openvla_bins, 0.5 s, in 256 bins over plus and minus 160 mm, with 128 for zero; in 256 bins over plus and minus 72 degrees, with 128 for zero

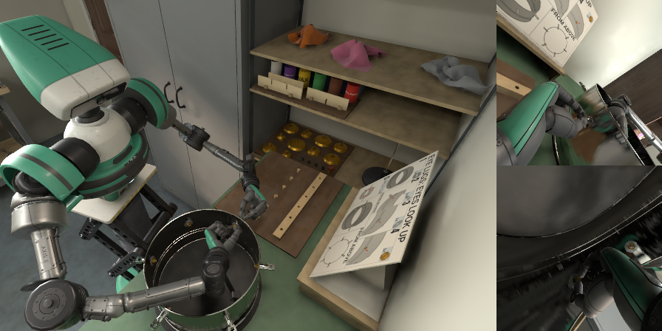R -43 187 853, 54 -56 62, -71 9 70, 2, tips 18 34 106, 18 58 108, 6 45 62, -10 43 56, -22 41 51. L -13 164 877, -55 56 -62, -84 -37 40, 0, tips 15 -38 123, 16 -53 125, 6 -45 63, -10 -43 56, -22 -42 51. Base. Camera 833, 0 -73 -68

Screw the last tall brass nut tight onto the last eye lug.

128 130 127 123 134 122 8 128 122 130 126 136 133 128 128 128 128 128 128 128 128 128 128 128 128 135 122 136 0 128 128 128 128 128 128 128 128 128 128 128 128 128 128 128 128 128 128
